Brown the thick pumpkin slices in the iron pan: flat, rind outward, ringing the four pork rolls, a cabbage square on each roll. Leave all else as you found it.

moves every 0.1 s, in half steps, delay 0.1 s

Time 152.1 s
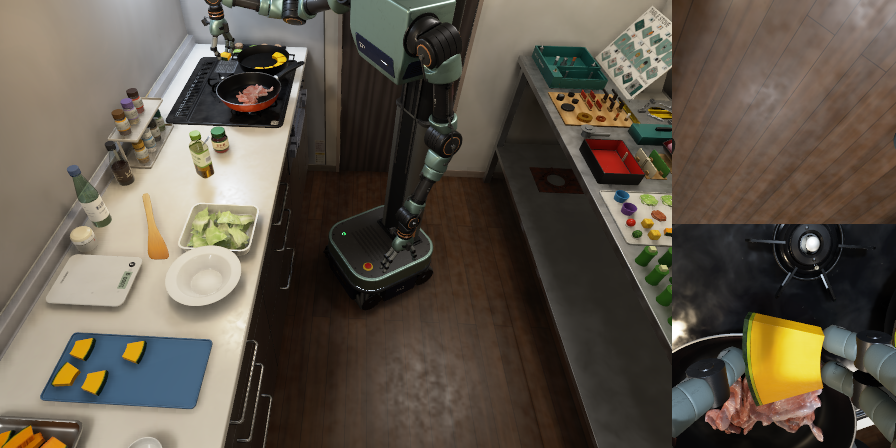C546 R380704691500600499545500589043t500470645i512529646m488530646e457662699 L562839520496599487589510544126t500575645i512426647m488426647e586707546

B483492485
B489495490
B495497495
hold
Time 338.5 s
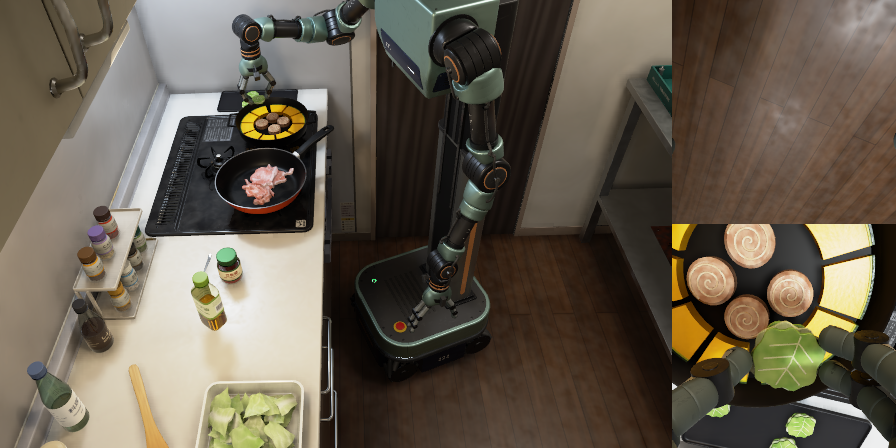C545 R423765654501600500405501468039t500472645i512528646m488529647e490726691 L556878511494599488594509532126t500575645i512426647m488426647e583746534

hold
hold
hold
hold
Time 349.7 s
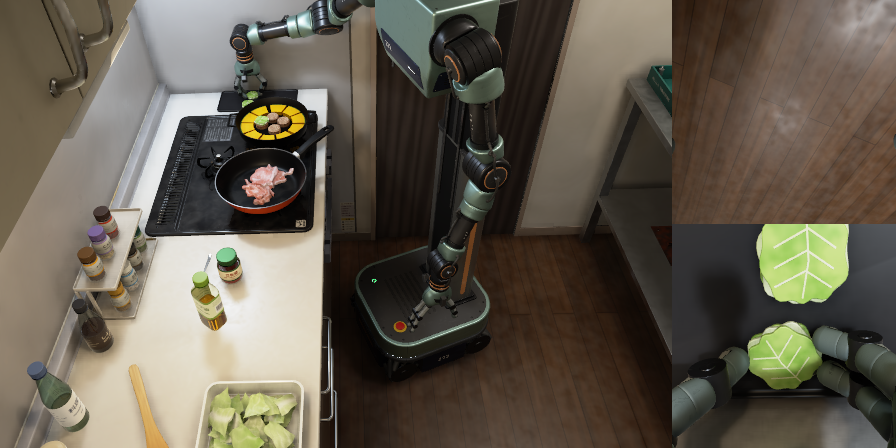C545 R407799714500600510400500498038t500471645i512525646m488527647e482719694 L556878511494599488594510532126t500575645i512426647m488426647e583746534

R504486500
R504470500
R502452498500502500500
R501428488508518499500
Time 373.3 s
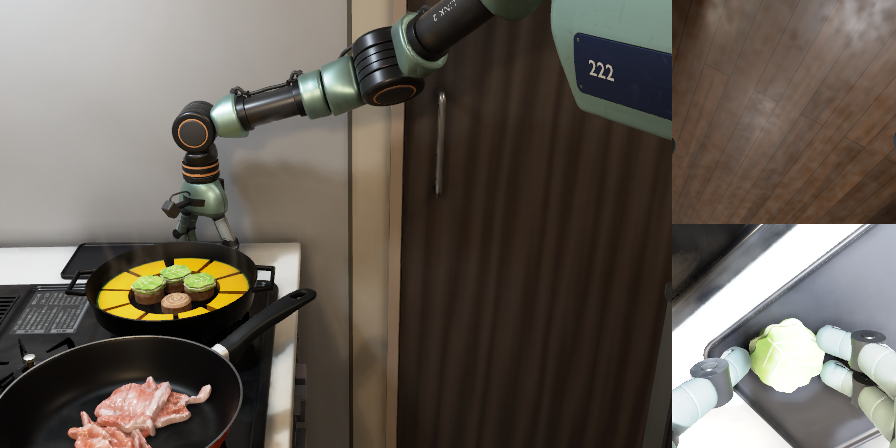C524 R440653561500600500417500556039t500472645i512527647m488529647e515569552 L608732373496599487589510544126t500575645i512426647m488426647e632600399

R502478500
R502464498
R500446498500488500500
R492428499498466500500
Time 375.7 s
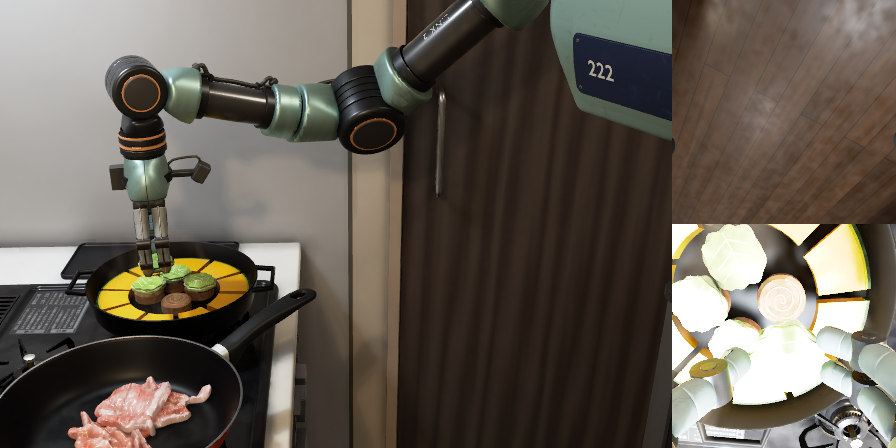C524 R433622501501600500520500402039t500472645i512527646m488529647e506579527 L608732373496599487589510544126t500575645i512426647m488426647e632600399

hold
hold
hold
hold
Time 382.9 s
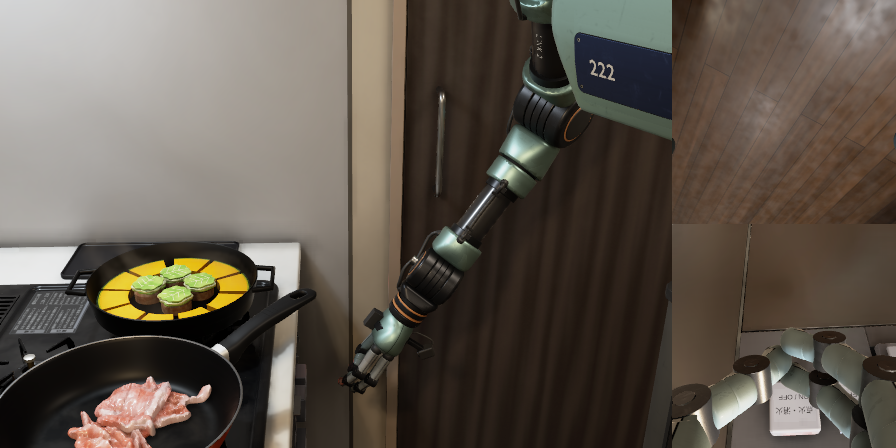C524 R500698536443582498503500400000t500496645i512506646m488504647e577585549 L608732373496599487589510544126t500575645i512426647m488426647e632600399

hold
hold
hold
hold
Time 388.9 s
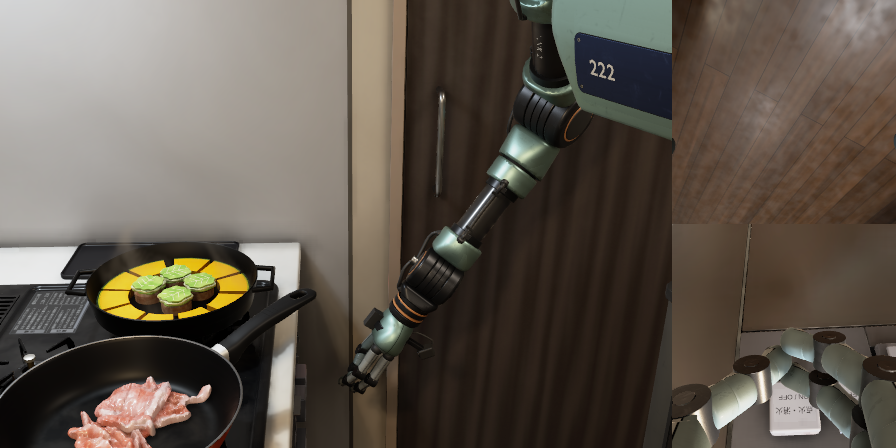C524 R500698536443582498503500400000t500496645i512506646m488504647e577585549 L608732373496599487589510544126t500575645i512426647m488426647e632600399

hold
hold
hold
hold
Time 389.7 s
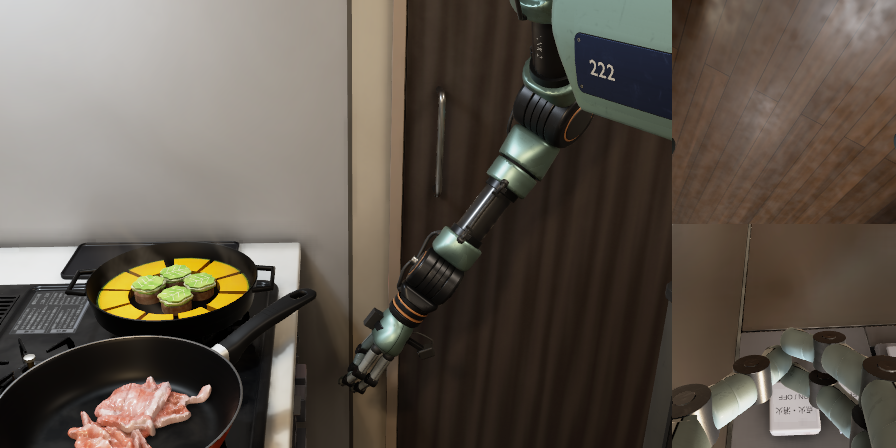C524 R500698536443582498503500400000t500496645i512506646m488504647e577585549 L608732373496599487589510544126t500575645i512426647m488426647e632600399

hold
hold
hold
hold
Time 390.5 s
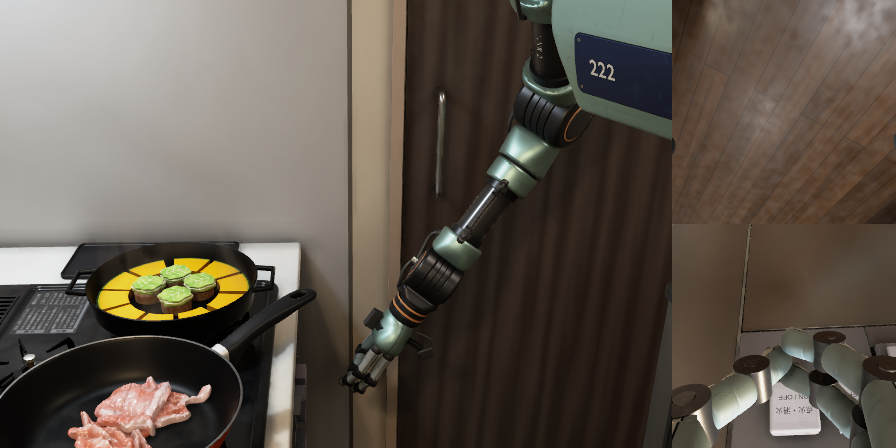C524 R500698536443582498503500400000t500496645i512506646m488504647e577585549 L608732373496599487589510544126t500575645i512426647m488426647e632600399

hold
hold
hold
hold
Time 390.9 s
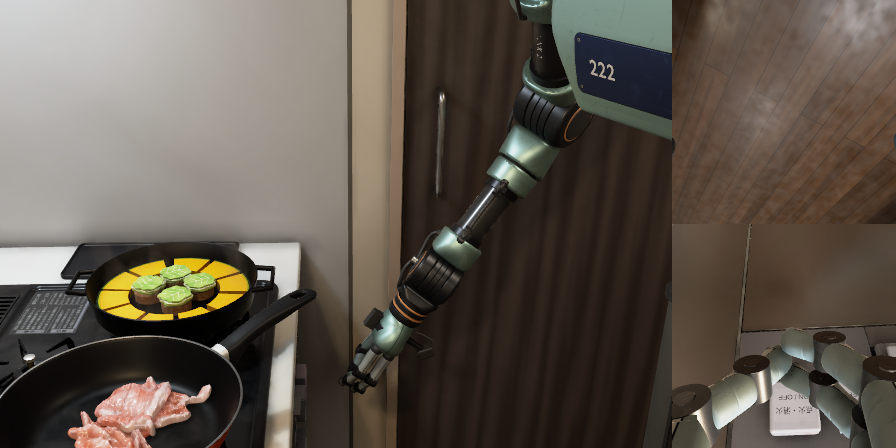C524 R500698536443582498503500400000t500496645i512506646m488504647e577585549 L608732373496599487589510544126t500575645i512426647m488426647e632600399

hold
hold
hold
hold
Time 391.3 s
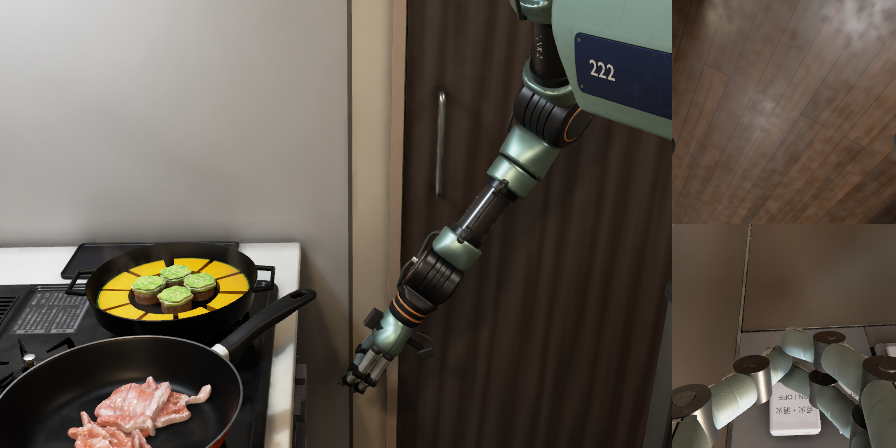C524 R500698536443582498503500400000t500496645i512506646m488504647e577585549 L608732373496599487589510544126t500575645i512426647m488426647e632600399

hold
hold
hold
hold
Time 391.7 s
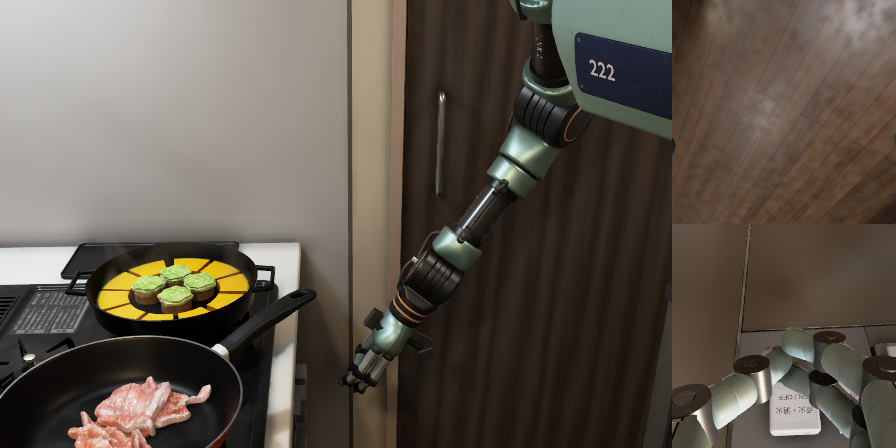C524 R500698536443582498503500400000t500496645i512506646m488504647e577585549 L608732373496599487589510544126t500575645i512426647m488426647e632600399

hold
hold
hold
hold
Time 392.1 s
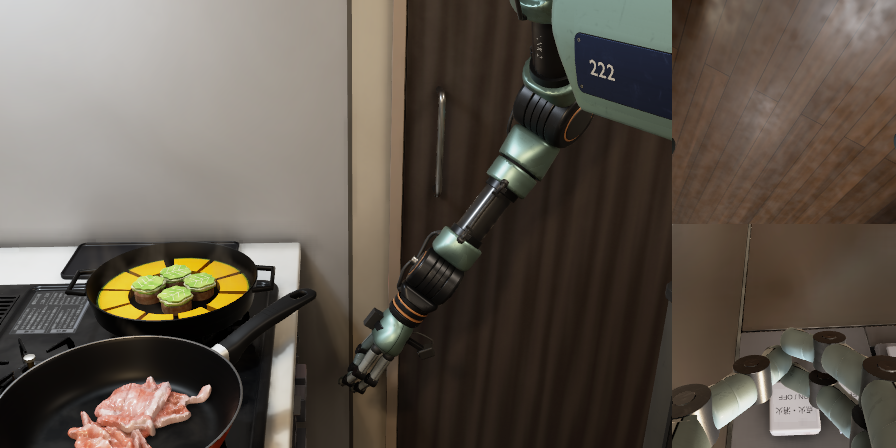C524 R500698536443582498503500400000t500496645i512506646m488504647e577585549 L608732373496599487589510544126t500575645i512426647m488426647e632600399

hold
hold
hold
hold
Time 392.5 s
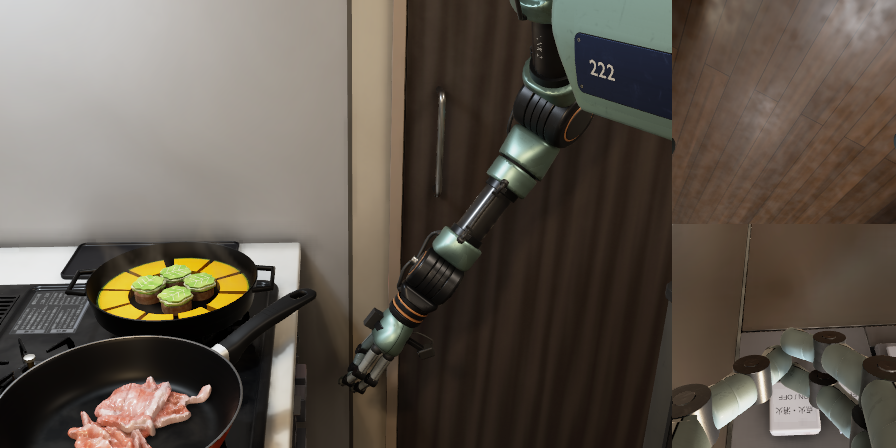C524 R500698536443582498503500400000t500496645i512506646m488504647e577585549 L608732373496599487589510544126t500575645i512426647m488426647e632600399

hold
hold
hold
hold
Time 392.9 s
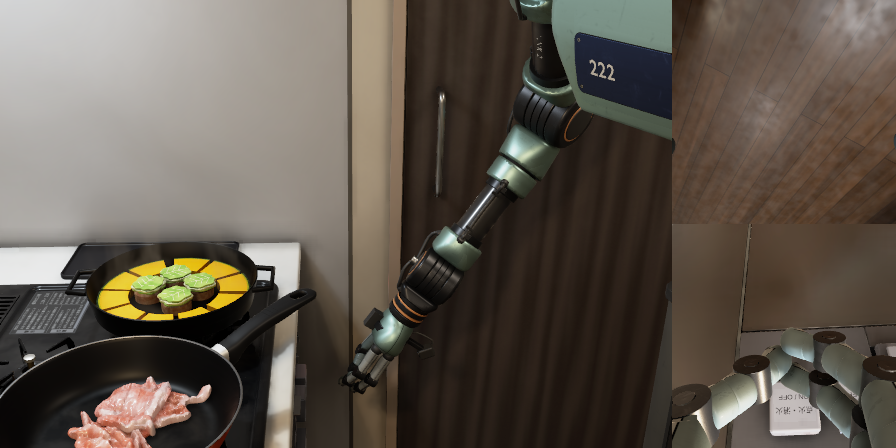C524 R500698536443582498503500400000t500496645i512506646m488504647e577585549 L608732373496599487589510544126t500575645i512426647m488426647e632600399

hold
hold
hold
hold
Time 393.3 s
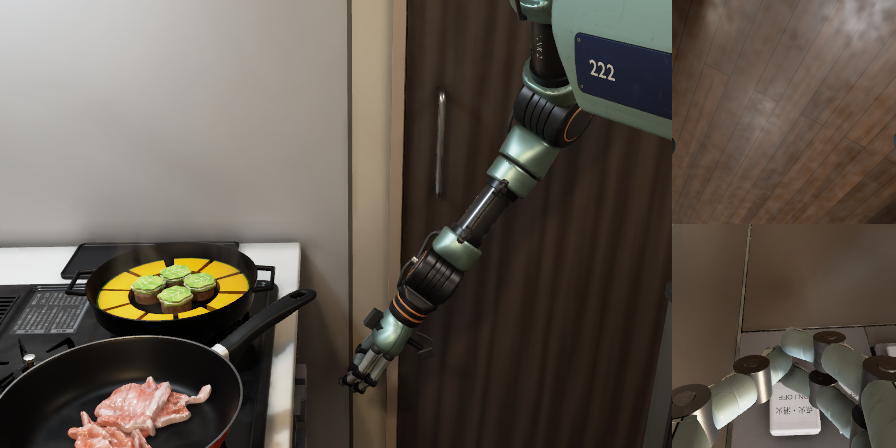C524 R500698536443582498503500400000t500496645i512506646m488504647e577585549 L608732373496599487589510544126t500575645i512426647m488426647e632600399

hold
hold
hold
hold
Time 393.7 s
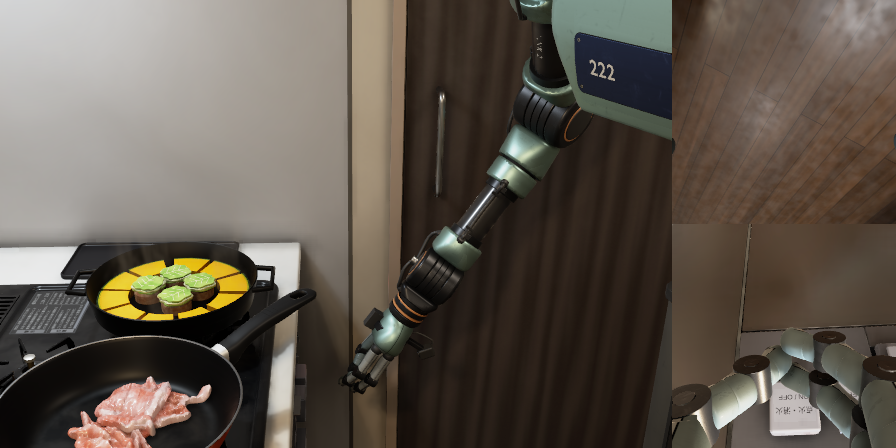C524 R500698536443582498503500400000t500496645i512506646m488504647e577585549 L608732373496599487589510544126t500575645i512426647m488426647e632600399

hold
hold
hold
hold
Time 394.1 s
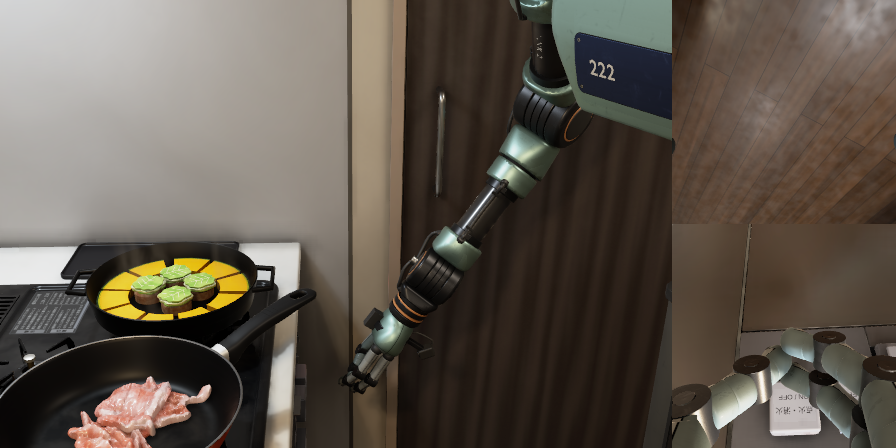C524 R500698536443582498503500400000t500496645i512506646m488504647e577585549 L608732373496599487589510544126t500575645i512426647m488426647e632600399

hold
hold
hold
hold
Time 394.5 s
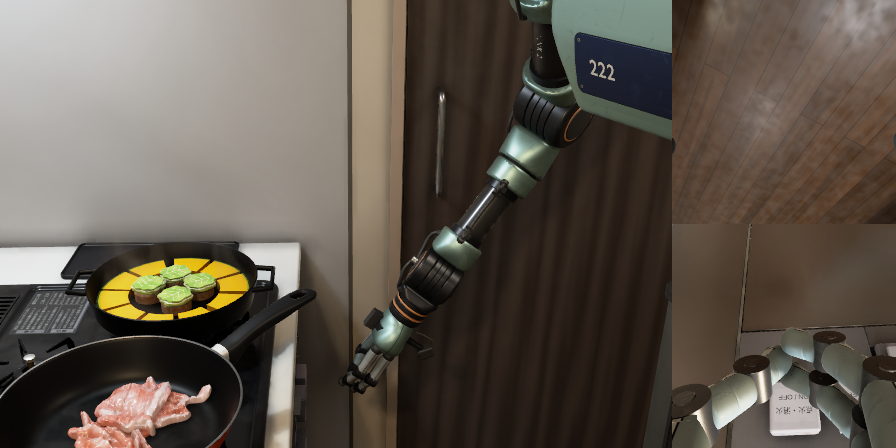C524 R500698536443582498503500400000t500496645i512506646m488504647e577585549 L608732373496599487589510544126t500575645i512426647m488426647e632600399

hold
hold
hold
hold
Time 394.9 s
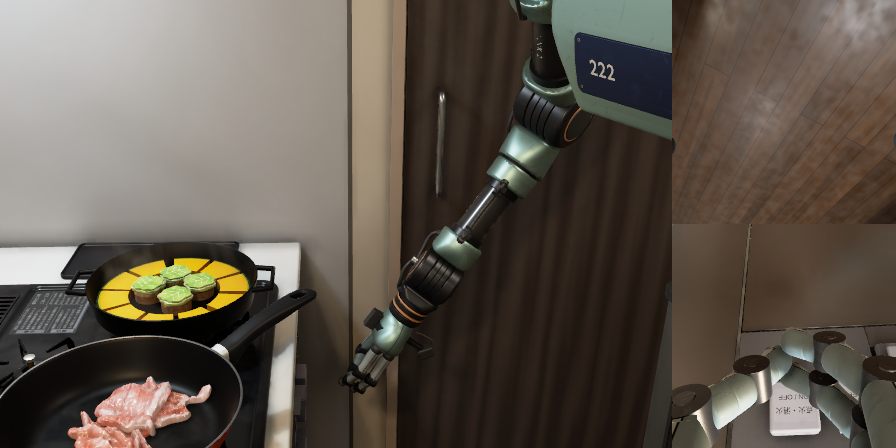C524 R500698536443582498503500400000t500496645i512506646m488504647e577585549 L608732373496599487589510544126t500575645i512426647m488426647e632600399

hold
hold
hold
hold
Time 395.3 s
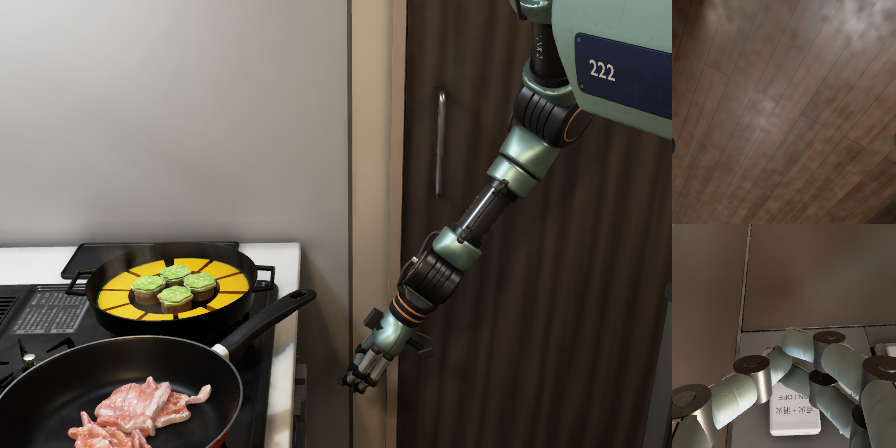C524 R500698536443582498503500400000t500496645i512506646m488504647e577585549 L608732373496599487589510544126t500575645i512426647m488426647e632600399

hold
hold
hold
hold
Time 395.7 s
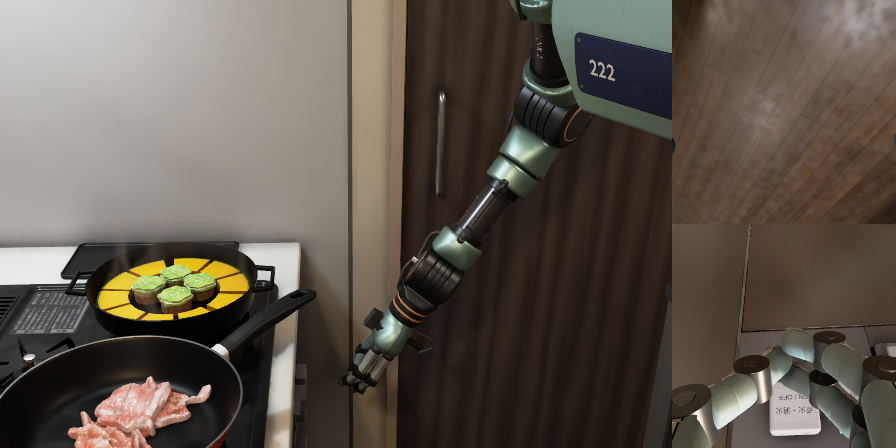C524 R500698536443582498503500400000t500496645i512506646m488504647e577585549 L608732373496599487589510544126t500575645i512426647m488426647e632600399

hold
hold
hold
hold
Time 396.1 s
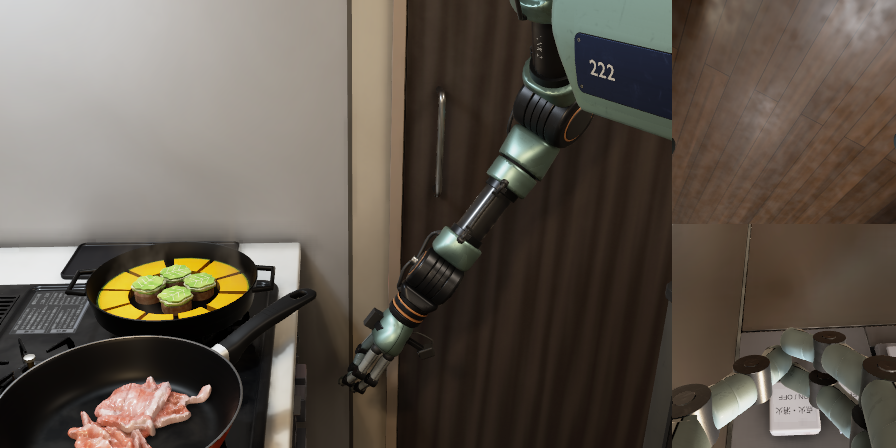C524 R500698536443582498503500400000t500496645i512506646m488504647e577585549 L608732373496599487589510544126t500575645i512426647m488426647e632600399

hold
hold
hold
hold
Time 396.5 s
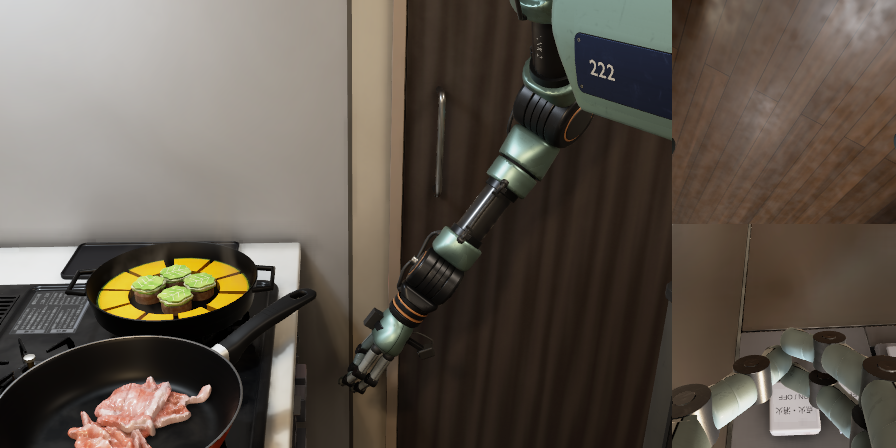C524 R500698536443582498503500400000t500496645i512506646m488504647e577585549 L608732373496599487589510544126t500575645i512426647m488426647e632600399

hold
hold
hold
hold
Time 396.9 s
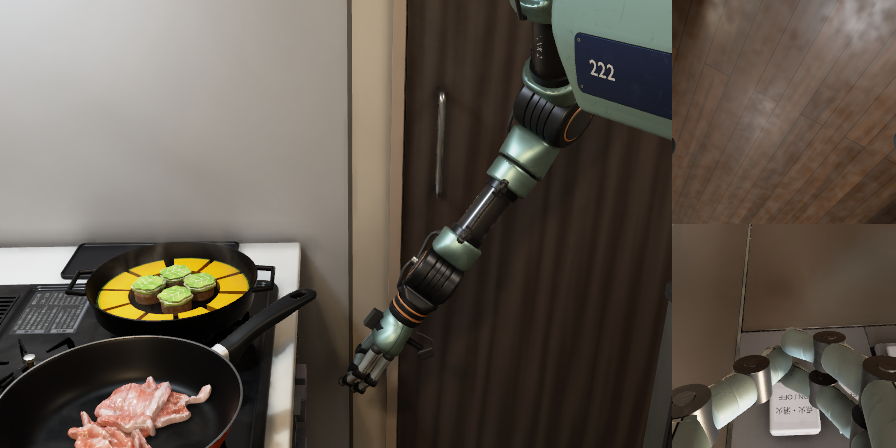C524 R500698536443582498503500400000t500496645i512506646m488504647e577585549 L608732373496599487589510544126t500575645i512426647m488426647e632600399

hold
hold
hold
hold
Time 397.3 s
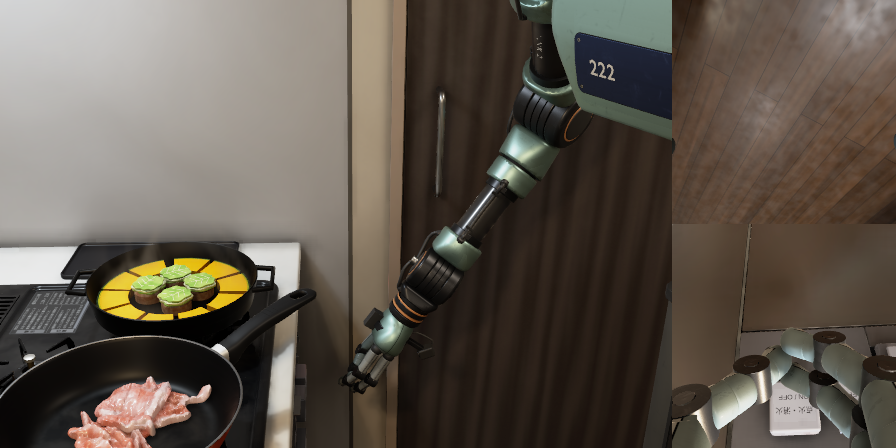C524 R500698536443582498503500400000t500496645i512506646m488504647e577585549 L608732373496599487589510544126t500575645i512426647m488426647e632600399

hold
hold
hold
hold
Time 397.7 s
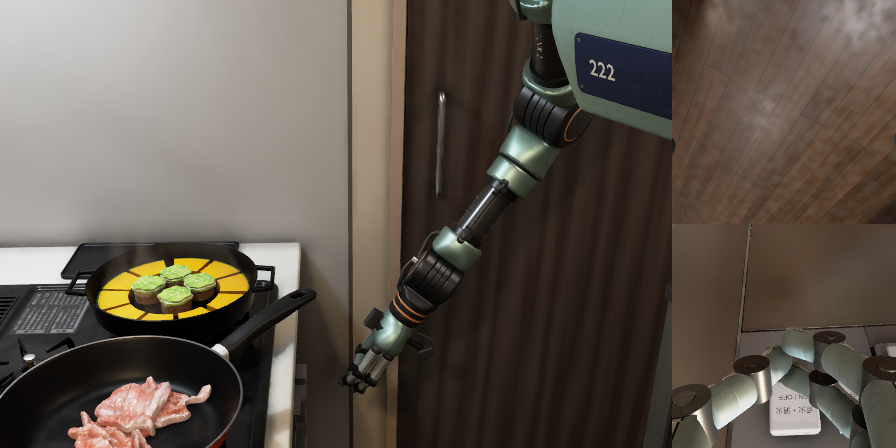C524 R500698536443582498503500400000t500496645i512506646m488504647e577585549 L608732373496599487589510544126t500575645i512426647m488426647e632600399

hold
hold
hold
hold
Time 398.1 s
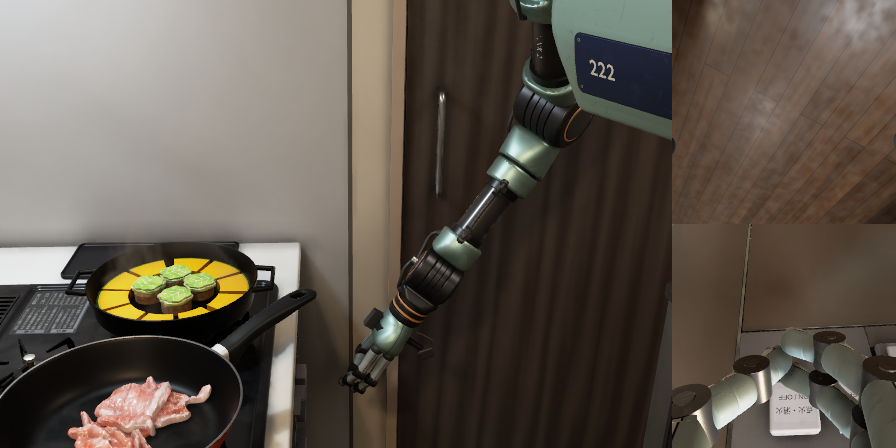C524 R500698536443582498503500400000t500496645i512506646m488504647e577585549 L608732373496599487589510544126t500575645i512426647m488426647e632600399

hold
hold
hold
hold
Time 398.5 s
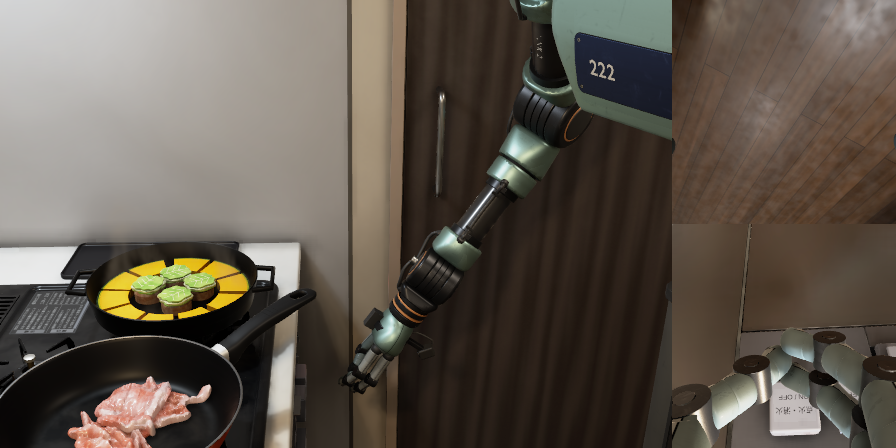C524 R500698536443582498503500400000t500496645i512506646m488504647e577585549 L608732373496599487589510544126t500575645i512426647m488426647e632600399

hold
hold
hold
hold
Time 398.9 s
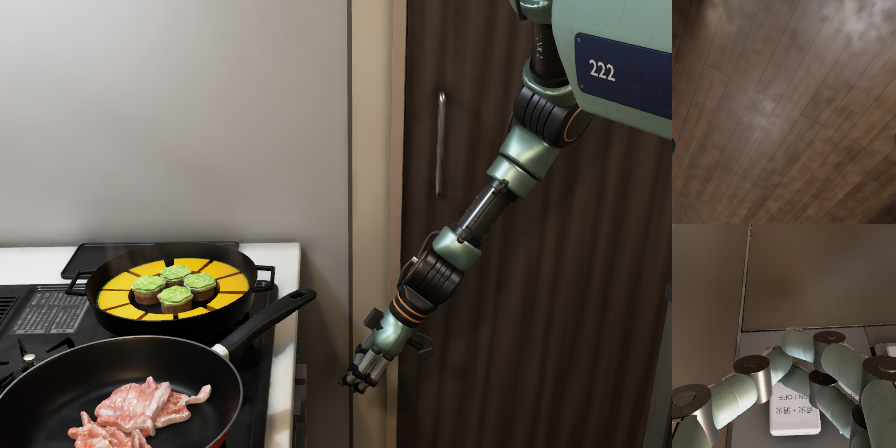C524 R500698536443582498503500400000t500496645i512506646m488504647e577585549 L608732373496599487589510544126t500575645i512426647m488426647e632600399

hold
hold
hold
hold
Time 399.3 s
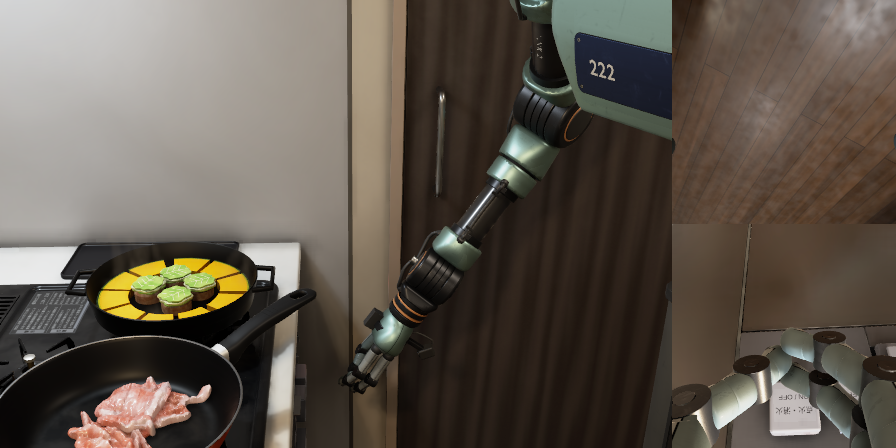C524 R500698536443582498503500400000t500496645i512506646m488504647e577585549 L608732373496599487589510544126t500575645i512426647m488426647e632600399

hold
hold
hold
hold
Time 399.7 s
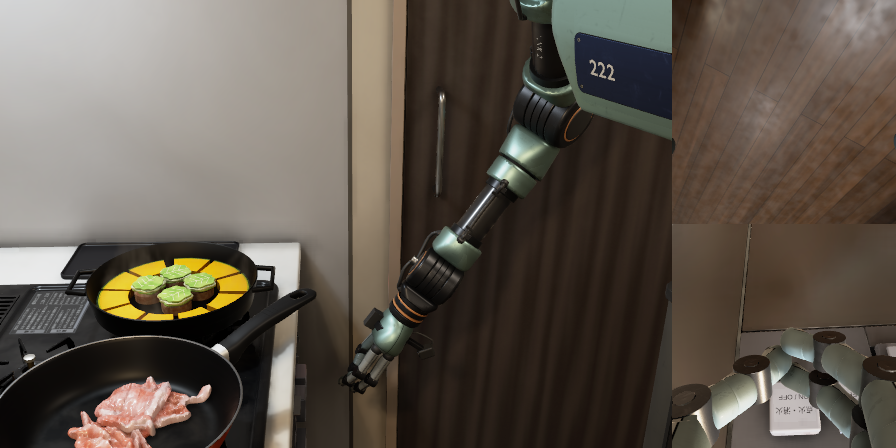C524 R500698536443582498503500400000t500496645i512506646m488504647e577585549 L608732373496599487589510544126t500575645i512426647m488426647e632600399

hold
hold
hold
hold
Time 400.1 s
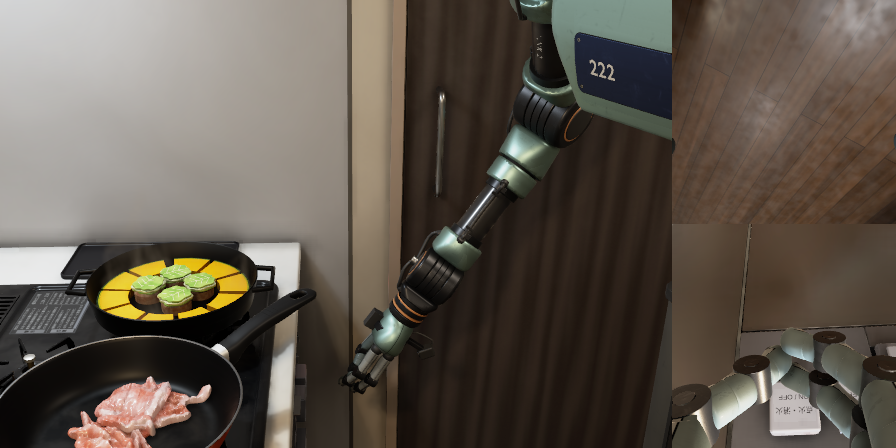C524 R500698536443582498503500400000t500496645i512506646m488504647e577585549 L608732373496599487589510544126t500575645i512426647m488426647e632600399

hold
hold
hold
hold
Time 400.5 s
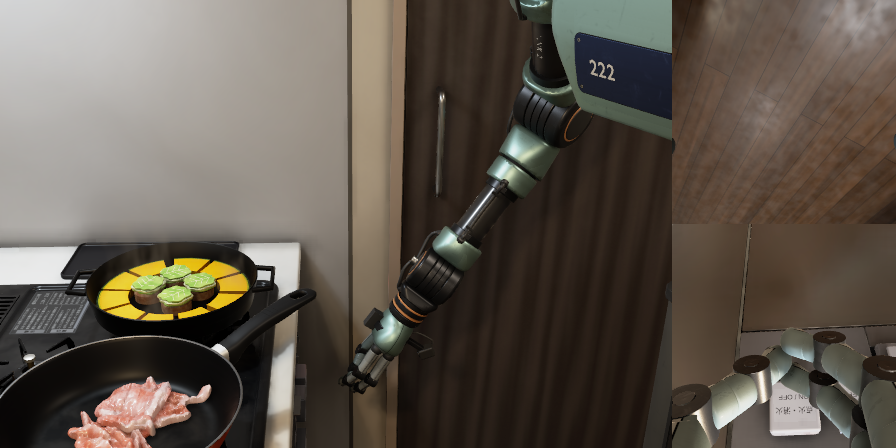C524 R500698536443582498503500400000t500496645i512506646m488504647e577585549 L608732373496599487589510544126t500575645i512426647m488426647e632600399

hold
hold
hold
hold
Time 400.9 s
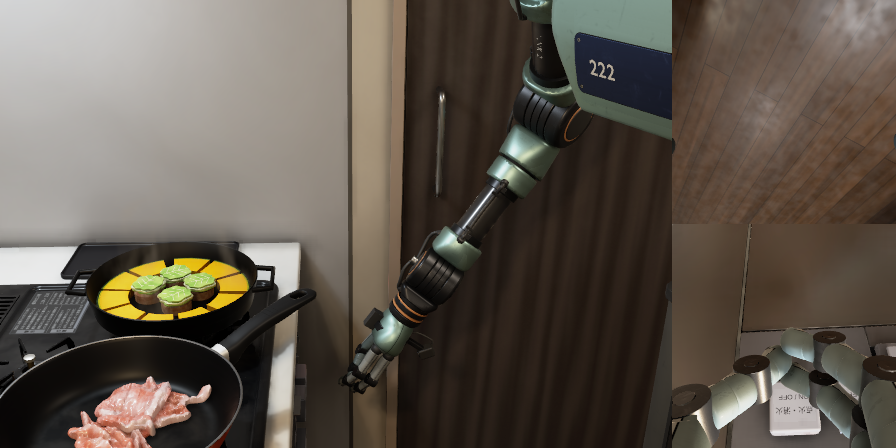C524 R500698536443582498503500400000t500496645i512506646m488504647e577585549 L608732373496599487589510544126t500575645i512426647m488426647e632600399

hold
hold
hold
hold
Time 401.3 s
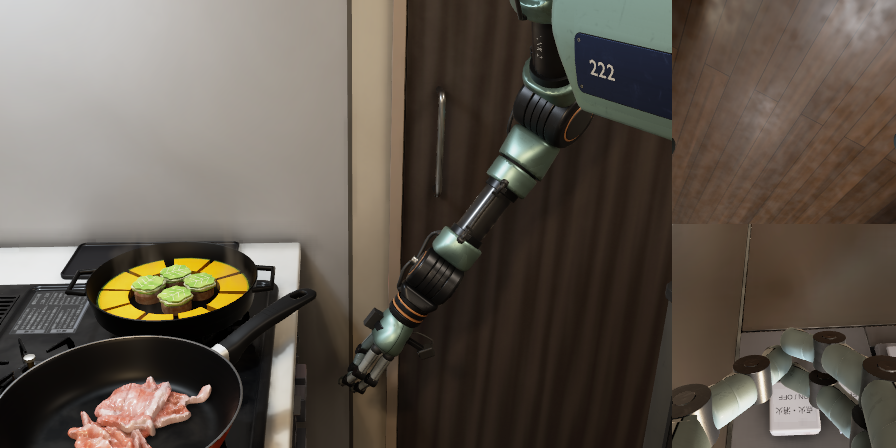C524 R500698536443582498503500400000t500496645i512506646m488504647e577585549 L608732373496599487589510544126t500575645i512426647m488426647e632600399

hold
hold
hold
hold
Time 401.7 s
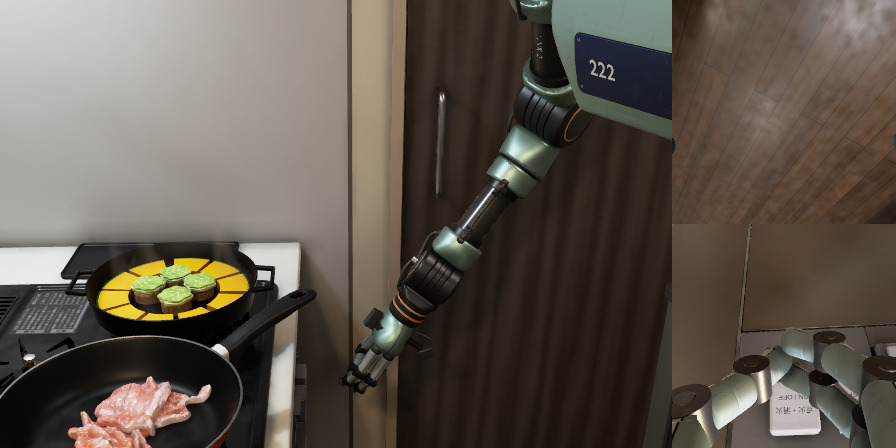C524 R500698536443582498503500400000t500496645i512506646m488504647e577585549 L608732373496599487589510544126t500575645i512426647m488426647e632600399

hold
hold
hold
hold
